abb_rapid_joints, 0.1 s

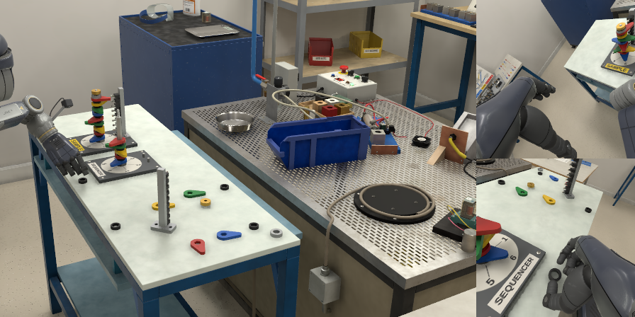R joints -44 49 81 70 -92 -87 132, 457 -327 28, 23 -33 -91, -83 -56 0, 18, tips 17 24 106, 17 70 107, 6 43 75, -10 40 66, -21 39 60. L joints 7 105 -81 89 -112 94 -100, 492 -49 342, 0 0 -100, -100 0 0, 96, tips 15 12 123, 21 -106 124, 4 -106 125, -13 -107 122, -28 -104 102. Torso joints 648. Base. Camera -1335 -691 886, 91 -5 -41, -5 -100 2
T_ROB_R: MoveAbsJ [-43.7,49.3,81.1,70.2,-92.0,-86.6,132.2], vmax, fine, tool0;
T_ROB_R: g_MoveTo 18.1;
T_ROB_R: Set_thumb [17.2,23.8,106.1];
T_ROB_R: Set_index [17.1,70.5,107.4];
T_ROB_R: Set_middle [6.2,43.5,74.5];
T_ROB_R: Set_ring [-10.2,40.0,66.3];
T_ROB_R: Set_little [-21.5,38.9,59.9];
T_ROB_L: MoveAbsJ [6.6,105.3,-80.8,88.8,-111.6,94.2,-99.8], vmax, fine, tool0;
T_ROB_L: g_MoveTo 96.0;
T_ROB_L: Set_thumb [15.0,12.0,123.1];
T_ROB_L: Set_index [21.1,-105.6,124.2];
T_ROB_L: Set_middle [3.9,-106.2,125.3];
T_ROB_L: Set_ring [-12.6,-106.9,121.5];
T_ROB_L: Set_little [-28.2,-104.4,102.2];
Set_torso [647.8];
Set_base [0.0,0.0,0.0];

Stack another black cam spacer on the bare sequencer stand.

T_ROB_R: MoveAbsJ [-43.8,47.8,81.8,69.7,-90.9,-85.6,133.0], vmax, fine, tool0;
T_ROB_R: g_MoveTo 18.3;
T_ROB_R: Set_thumb [17.2,23.7,106.2];
T_ROB_R: Set_index [16.9,70.8,107.6];
T_ROB_R: Set_middle [6.2,43.5,74.9];
T_ROB_R: Set_ring [-10.3,40.8,65.8];
T_ROB_R: Set_little [-21.1,38.8,60.2];
Set_base [0.1,0.2,0.0];
